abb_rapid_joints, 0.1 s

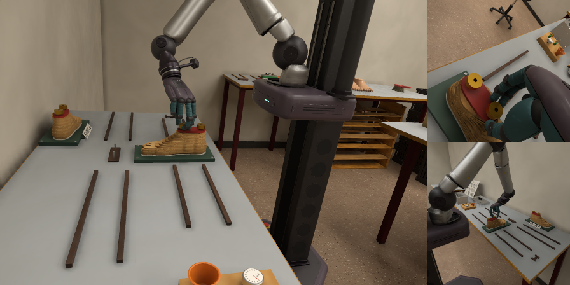R joints 24 44 31 106 16 50 -125, 426 99 105, 1 0 -100, -41 91 0, 28, tips 15 23 124, 24 66 126, 7 66 125, -10 40 66, -21 39 60. Torso joints 696. Base. Camera 561 948 378, -25 -90 -35, -97 23 10
MoveAbsJ [24.4,44.4,31.4,105.6,16.5,50.4,-124.9], vmax, fine, tool0;
g_MoveTo 27.6;
Set_thumb [14.9,23.5,124.4];
Set_index [23.7,65.8,125.6];
Set_middle [6.6,66.3,125.2];
Set_ring [-10.2,40.4,66.4];
Set_little [-21.1,39.1,59.7];
Set_torso [696.3];
Set_base [0.0,0.0,0.0];

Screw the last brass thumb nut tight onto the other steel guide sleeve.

MoveAbsJ [19.4,48.4,31.8,97.6,5.1,63.6,-132.5], vmax, fine, tool0;
g_MoveTo 22.9;
Set_thumb [14.8,23.0,124.5];
Set_index [23.7,60.0,125.6];
Set_middle [6.6,61.4,125.2];
Set_little [-20.7,39.1,59.9];
